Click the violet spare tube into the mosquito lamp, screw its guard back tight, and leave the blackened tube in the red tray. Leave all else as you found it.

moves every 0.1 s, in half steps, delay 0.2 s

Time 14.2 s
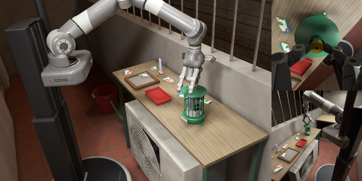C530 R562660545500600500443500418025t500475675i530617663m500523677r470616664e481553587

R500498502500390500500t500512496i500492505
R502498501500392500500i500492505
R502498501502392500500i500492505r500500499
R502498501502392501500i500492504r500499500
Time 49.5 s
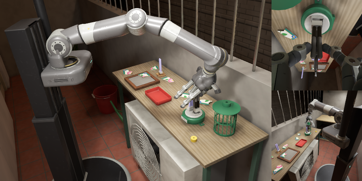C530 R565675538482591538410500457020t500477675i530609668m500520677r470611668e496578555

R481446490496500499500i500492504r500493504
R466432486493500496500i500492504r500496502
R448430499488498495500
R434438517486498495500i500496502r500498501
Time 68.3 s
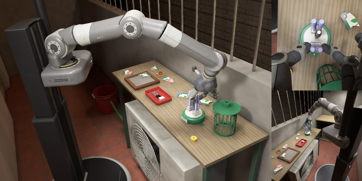C530 R566681538482590539590498544020t500476675i530594676m500519677r470598675e492573529

R502496500
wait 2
R500498500498498500500t500512496m500482493
R500500500t500499500m500499500
Rt500498500m500501500
R500500500t500498500m500502500
Rt500497500m500503500
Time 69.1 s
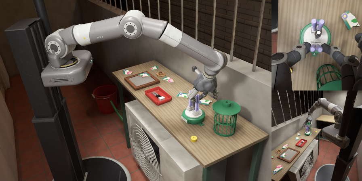C530 R566681538482591538589499545022t500475675i530594676m500520677r470598675e492573529

R500498500t500501500i500502499m500501500r500502499
R500480500t500492500i500512494m500510500r500511494
R500458500500502500500t500487500i500517491m500515500r500516490
R501444498496512501500i500521488m500514500r500515490
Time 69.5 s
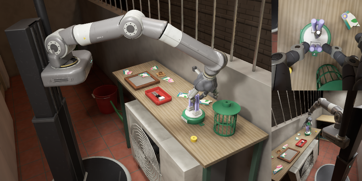C530 R566680538482591538589499545027t500472676i530594676m500523678r470598675e492573529

R505440495490526502500t500493500i500514491r500513490
R516444488484542504500i500512491r500511491
R524452482481558505500i500508493r500508493
R527462477480566503500i500506495r500505496
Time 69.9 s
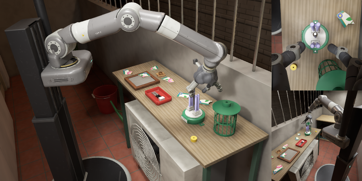C530 R567669537485592536593501535053t500460676i530616664m500537678r470616664e489564530

R527470475482568501500
R527476475483568498500
R529482476487568497500
R529488476488568495500
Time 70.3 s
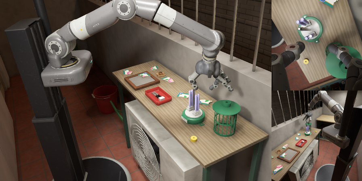C530 R573661532498596527599506487055t500460676i530624657m500538678r470624657e487554536

R529490476490570492500
R529494476494570491500
R529498476497568488500
R531502474499568486500
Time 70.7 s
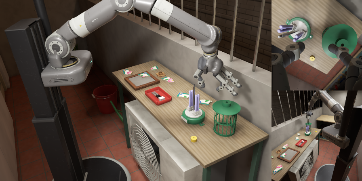C530 R580658527513598515578500438055t500460676i530624657m500538678r470624657e485548543

R531506474500568484500
R533514475504568483500
R532522473506566482500
R531528474507558480500
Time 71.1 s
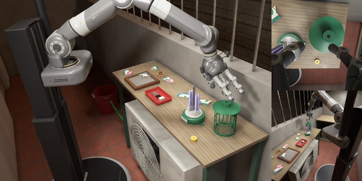C530 R587658521527596504535494407055t500460676i530624657m500538678r470624657e485547549

R524532480508550482500
R515534486505536486500
R509532496502520491500
R503520497501510496500
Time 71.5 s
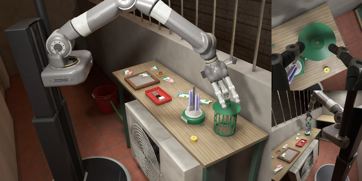C530 R593663515539592494490498401055t500460676i530624657m500538678r470624657e487552554

hold
hold
hold
hold
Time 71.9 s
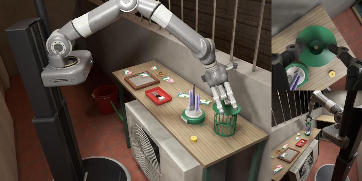C530 R595668514542590491479500402055t500460676i530624657m500538678r470624657e489554555

hold
hold
R500500502
hold
hold
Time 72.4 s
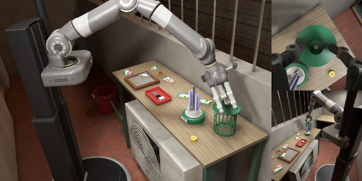C530 R595668514542590491480500402055t500460676i530624657m500538678r470624657e489554555

hold
R498514499
R496530499
R496534499
R498524500t500504500m500496500
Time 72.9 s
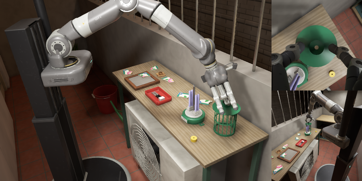C530 R595669514542590491480500402055t500460676i530624657m500538678r470624657e489555555

R500512500t500512500m500489500
R500504500500498500500m500489500
Rt500511500m500489500
Rt500506498i500498502m500490497r500498502
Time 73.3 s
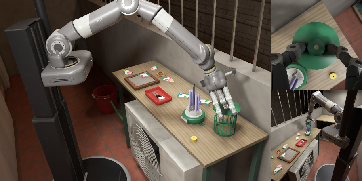C530 R594674514542590491480500402048t500463676i530624657m500534678r470624657e490557554

Rt500512496i500493506m500481494r500493506
R500500500t500518493i500493506m500474489r500493506
R498482500i500492506m500475491r500492506
R498456500t500517495i500492506m500477492r500492506
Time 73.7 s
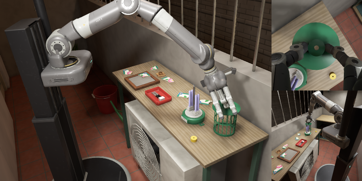C530 R594674514542590491481500402035t500469676i530622659m500527677r470622659e490557554

R496426507t500518494i500492506m500475491r500492506
R489410513500498500500t500519494i500492505m500473490r500492505
R484402518500496500500i500492505r500492505
R479402522500494500500i500492505r500492505
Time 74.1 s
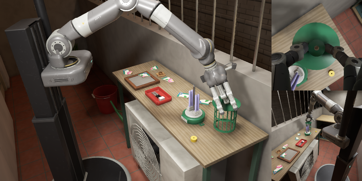C530 R594665514542590491481500402033t500470675i530612667m500527677r470612667e487552555

R476404527500494502500i500492505r500492504
R472404530500494502500
R468406535500494500500
R462410538500494500500r500495502
